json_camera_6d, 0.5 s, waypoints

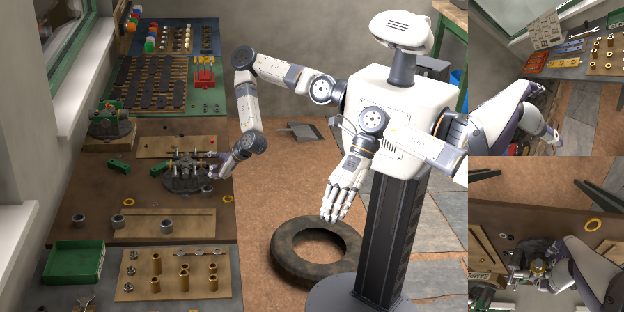R -97 31 1865, -89 -11 45, 3 96 28, 35, tips 15 12 125, 15 81 126, 7 43 74, -10 40 66, -22 39 60. L 259 121 1300, -1 85 53, 66 -39 64, 96, tips 15 12 123, 21 -106 124, 4 -106 125, -13 -107 122, -28 -104 102. Base. Camera 1085, 1 -85 -52
{"right": {"position": [-0.097, 0.031, 1.865], "rotation": [0.462, -0.260, 0.848, 0.027, 0.960, 0.279], "gripper": 0.035, "thumb": [0.015, 0.012, 0.125], "index": [0.015, 0.081, 0.126], "middle": [0.007, 0.043, 0.074], "ring": [-0.010, 0.040, 0.066], "little": [-0.022, 0.039, 0.060]}, "left": {"position": [0.259, 0.121, 1.300], "rotation": [-0.751, -0.351, 0.560, 0.661, -0.390, 0.641], "gripper": 0.096, "thumb": [0.015, 0.012, 0.123], "index": [0.021, -0.106, 0.124], "middle": [0.004, -0.106, 0.125], "ring": [-0.013, -0.107, 0.122], "little": [-0.028, -0.104, 0.102]}, "base": [0.000, 0.000, 0.000]}

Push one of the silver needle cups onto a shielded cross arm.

{"right": {"position": [-0.112, 0.018, 1.795], "rotation": [0.803, -0.229, 0.550, 0.191, 0.973, 0.126], "gripper": 0.036, "thumb": [0.016, 0.012, 0.125], "index": [0.015, 0.082, 0.126], "middle": [0.007, 0.043, 0.074], "ring": [-0.010, 0.040, 0.066], "little": [-0.022, 0.039, 0.060]}, "left": {"position": [0.259, 0.121, 1.300], "rotation": [-0.751, -0.352, 0.559, 0.661, -0.391, 0.641], "gripper": 0.096, "thumb": [0.015, 0.012, 0.123], "index": [0.021, -0.106, 0.124], "middle": [0.004, -0.106, 0.125], "ring": [-0.013, -0.107, 0.122], "little": [-0.028, -0.104, 0.102]}, "base": [0.000, 0.000, 0.000]}
